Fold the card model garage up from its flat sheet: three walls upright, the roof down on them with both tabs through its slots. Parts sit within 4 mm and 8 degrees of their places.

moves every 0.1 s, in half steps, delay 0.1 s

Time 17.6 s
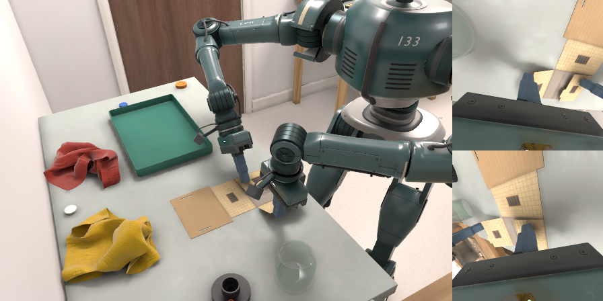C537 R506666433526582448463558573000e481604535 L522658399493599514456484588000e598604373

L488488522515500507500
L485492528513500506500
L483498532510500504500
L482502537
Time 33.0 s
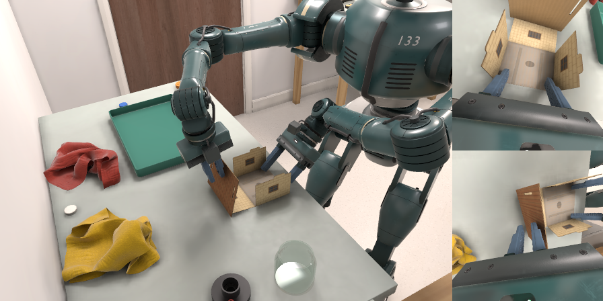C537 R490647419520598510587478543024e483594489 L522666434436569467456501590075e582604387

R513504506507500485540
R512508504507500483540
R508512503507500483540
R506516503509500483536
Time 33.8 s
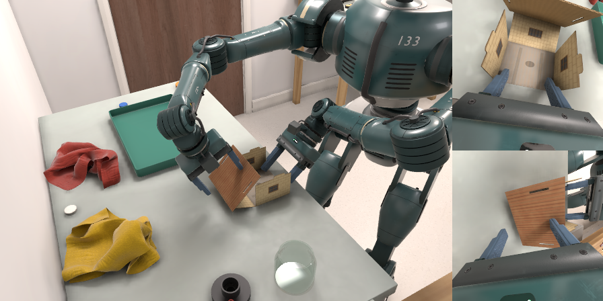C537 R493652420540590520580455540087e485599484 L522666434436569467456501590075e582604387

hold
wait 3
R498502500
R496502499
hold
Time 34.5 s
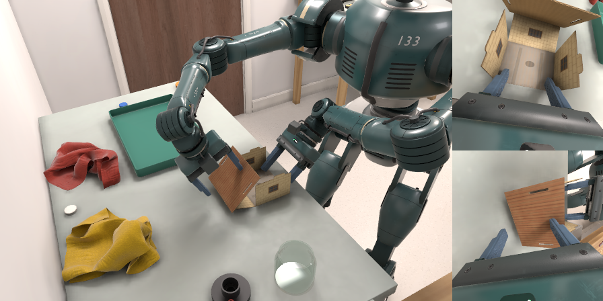C537 R493652420540589520580455540087e485600484 L522666434436569467456501590075e582604387

hold
hold
R508514503508500487500
R515526507514500474500
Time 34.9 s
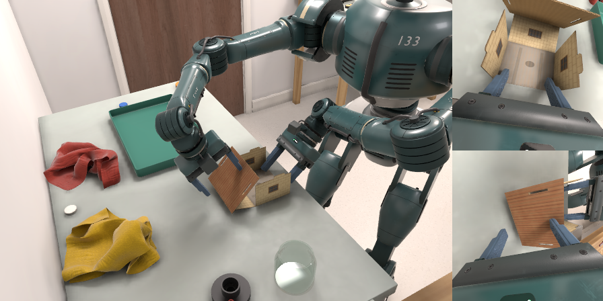C537 R493652420540589520580455540087e485600484 L522666434436569467456501590075e582604387

R519532507515500468500
R519528509513500472500
R519510509506500489500
R517488509497500506500
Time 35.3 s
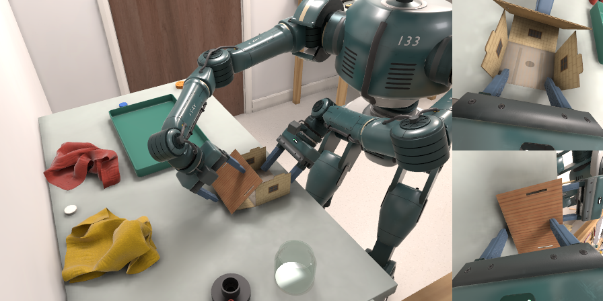C537 R497658422558576529568435534087e489607478 L522666434436569467456501590075e582604387

R519478509491500515500
R521476510491500519500
R525474510491500519500
R532474514491500519500
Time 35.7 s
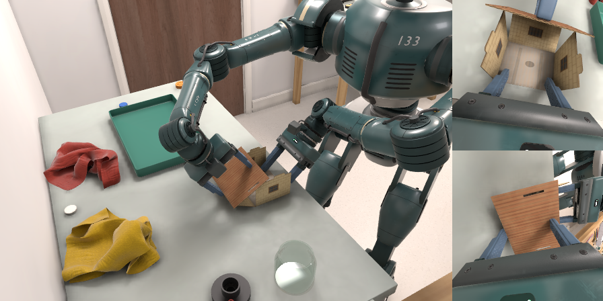C537 R500654424550583525574444537087e485604485 L522666434436569467456501590075e582604387

R541482519490500521500
R547492522488500522500
R543496521488500524500
R536494516488500524500
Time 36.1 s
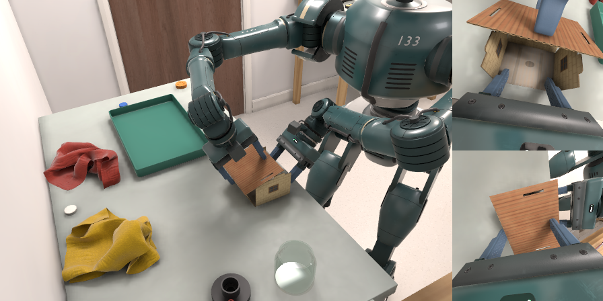C537 R509650428536591518582459540087e481600494 L522666434436569467456501590075e582604387

R521498508488500524500e495478515
R508506503488500524500
R502510500490498523500
R500510500490498521500
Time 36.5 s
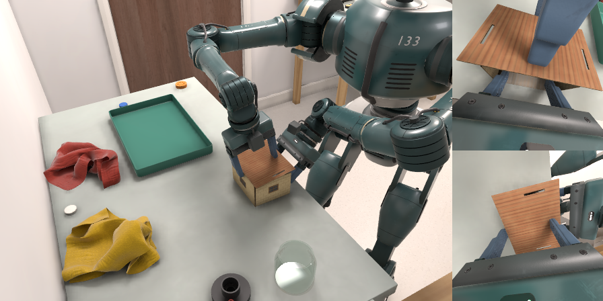C537 R514650431516598508588482544087e480595498 L522666434436569467456501590075e582604387

R500510500491500517500
R500508500494500513500
R498504500497500508500
hold
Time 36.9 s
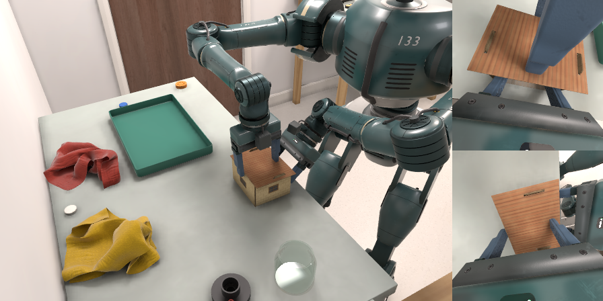C537 R514651431505600502589494544087e480595499 L522666434436569467456501590075e582604387

hold
R496500499
R494490499500500502507 L500514498
R488466500 L502510498
R483440503500500502516 L506502501
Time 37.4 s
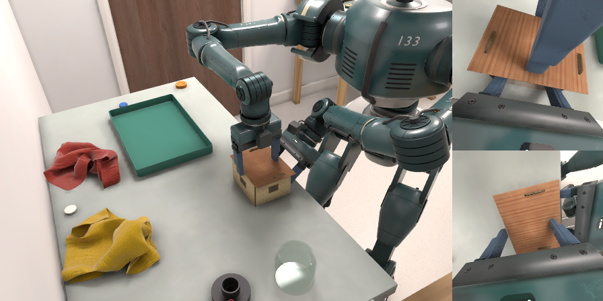C537 R514650431504600502589496545089e480594499 L522666434436569467456501590075e582604387

R479420507499500504500 L513488504507500493500
R476414510497500506507 L519474509508500489504e508488489
R480430511 L527464511509500483500e511484486
R487454508500500502500 L535464512512500478514
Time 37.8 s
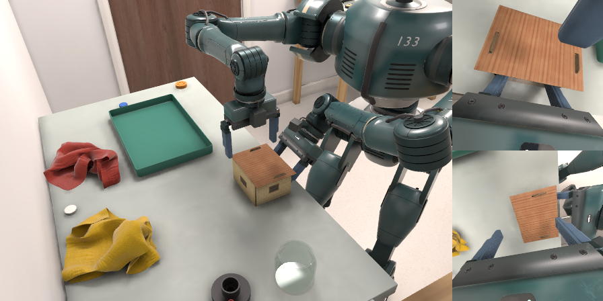C537 R510635432501600500589499545110e480587502 L525663435439573470456500590078e583602385

R493480503 L535462510512500478500
R500494500 L531462507509500481518
L528462505507500483500
L526466502507500483509
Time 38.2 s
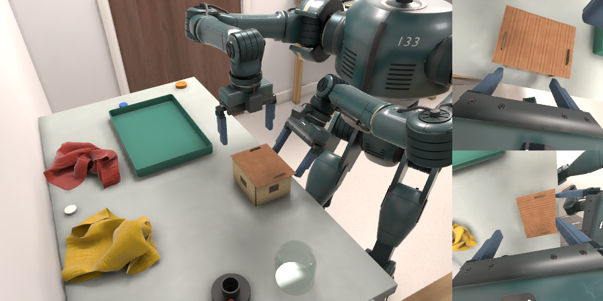C537 R508628433500600500590500545110e480585503 L532655438451584476456500590101e585597383

L520474501506500487500
L514484502503500492500
L506492501
hold
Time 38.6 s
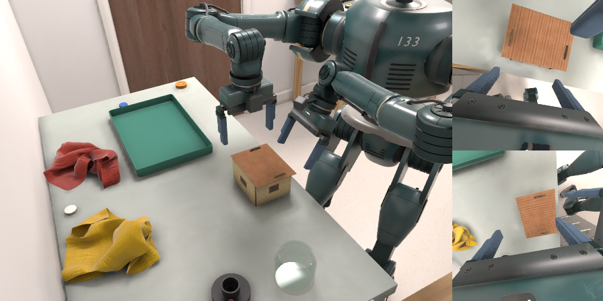C537 R508628433500600500589500545110e480585503 L537649439459589480456500590110e587594381

hold
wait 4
R502500502
hold
R500500500
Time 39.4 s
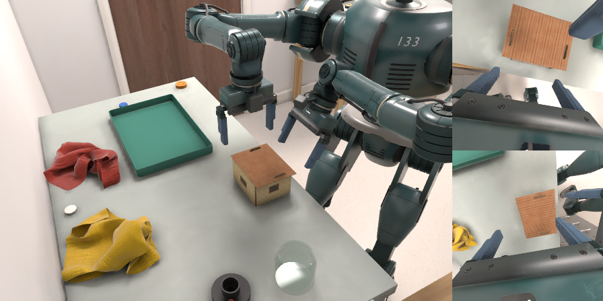C537 R508628433500600500589500545110e480585503 L537649439459589480456500590110e587594381

hold
hold
hold
hold
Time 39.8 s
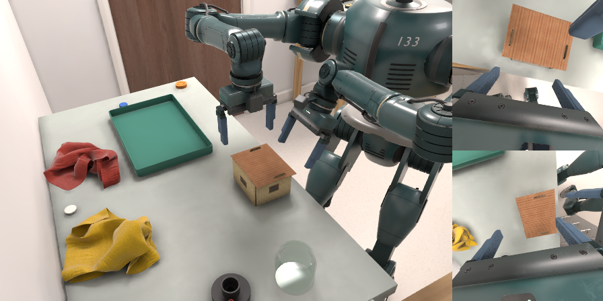C537 R508628433500600500589500545110e480585503 L537649439459589480456500590110e587594381

hold
hold
hold
hold
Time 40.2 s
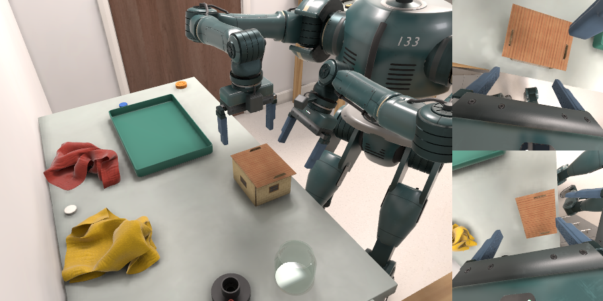C537 R508628433500600500589500545110e480585503 L537649439459589480456500590110e587594381

done
